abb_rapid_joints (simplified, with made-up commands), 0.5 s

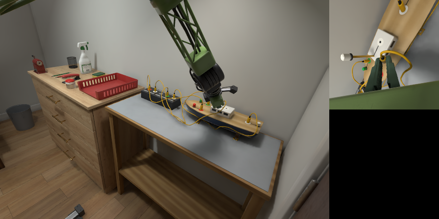R joints 10 60 83 93 19 -71, 1135 -112 988, 64 22 -74, -26 -84 -48, 12. Torso joints 816. Base. Camera 549 -621 1345, 43 77 -48, 88 -46 6
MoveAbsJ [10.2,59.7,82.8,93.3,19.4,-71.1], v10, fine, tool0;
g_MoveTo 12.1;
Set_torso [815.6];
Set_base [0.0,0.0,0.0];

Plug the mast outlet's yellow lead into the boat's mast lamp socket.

MoveAbsJ [9.1,61.0,75.9,82.9,16.7,-93.5], v150, fine, tool0;
g_MoveTo 0.1;
Set_base [0.1,0.1,0.0];
